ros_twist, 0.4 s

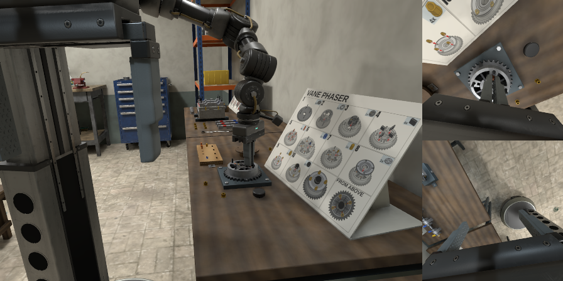R 349 -451 296, 0 0 -100, -100 -9 0, 110. L 454 148 63, 1 0 -100, -46 -89 -1, 4. Base. Camera 493 -627 352, -19 94 -27, 98 19 -3

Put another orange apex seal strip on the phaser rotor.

right_twist: {linear: {x: 0.000, y: 0.000, z: 0.000}, angular: {x: 0.00, y: 0.00, z: 0.00}}
right_gripper: {position: 0.110}
left_twist: {linear: {x: 0.002, y: 0.002, z: 0.000}, angular: {x: -0.02, y: 0.02, z: 0.00}}
left_gripper: {position: 0.017}
cmd_vel: {linear: {x: 0.000, y: 0.000}, angular: {z: 0.000}}
